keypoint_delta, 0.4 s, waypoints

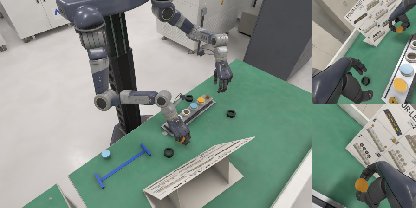R 100 851 579, 0 100 0, 66 0 -75, 34, tips 15 21 124, 24 70 125, 6 71 125, -9 40 58, -21 40 52. L 314 734 830, 0 100 1, -20 -1 98, 51, tips 15 -14 124, 24 -80 125, 6 -80 125, -10 -40 66, -21 -39 60. Base. Camera 906, -2 72 69, 100 3 0

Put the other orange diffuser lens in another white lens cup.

R513458556512501487492501509t501517496i499492498m500492497r500500500l500500500 L501500502499502497499500497t500499500i500500500m500500500r500500500l500500500 B500500500
